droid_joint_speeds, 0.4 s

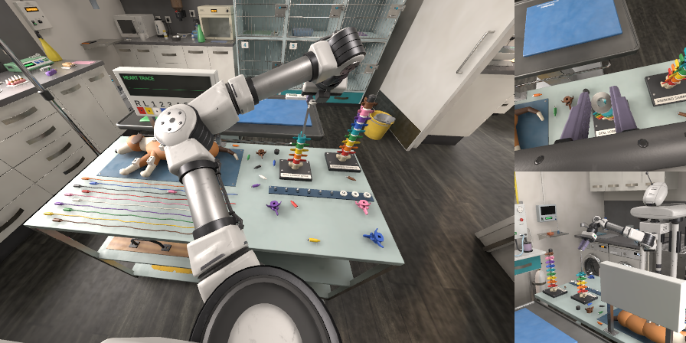R joints -37 106 69 101 111 88 -65, 839 -125 360, 70 1 -71, 1 -100 0, 26. Torso joints 634. Base. Camera 250 8 606, 69 7 -72, 10 -100 0

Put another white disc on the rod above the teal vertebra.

[-0.01, -0.02, 0.02, -0.06, 0.02, -0.04, 0.06, 1.00, 0.000, 0.000, 0.000, 0.000]
